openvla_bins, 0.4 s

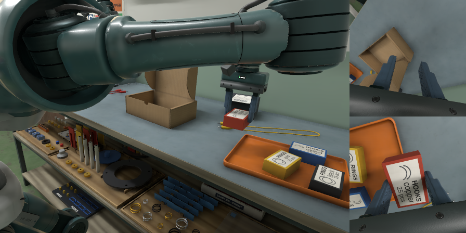R 177 -4 612, -5 94 35, -84 -23 49, 54. L -255 -315 934, 23 97 13, 1 -13 99, 40. Base. Camera 307, 4 -94 -34

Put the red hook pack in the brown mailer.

56 99 169 127 137 129 103 128 128 128 128 128 128 92 128 128 128
